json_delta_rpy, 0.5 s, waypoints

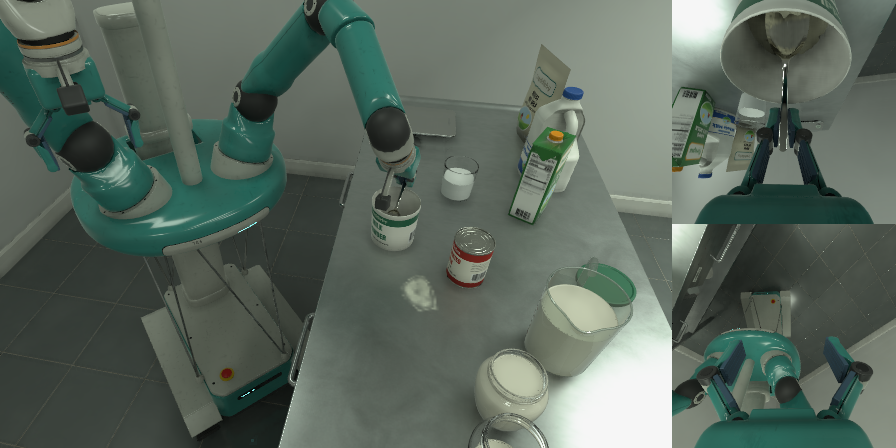R 399 -193 336, 0 0 -100, 0 -100 0, 96. L 468 340 127, -29 53 -80, -87 -49 -1, 10. Camera 1008 -213 667, -62 43 -66, 56 83 1

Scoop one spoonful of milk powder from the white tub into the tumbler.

{"right": {"position": {"x": -0.3, "y": 0.1, "z": 0.2}, "rotation": {"roll": 0.0, "pitch": -0.1, "yaw": 0.0}}, "left": {"position": {"x": -14.4, "y": 24.8, "z": 1.4}, "rotation": {"roll": -18.9, "pitch": -10.0, "yaw": 1.7}, "grip": 0.07}}
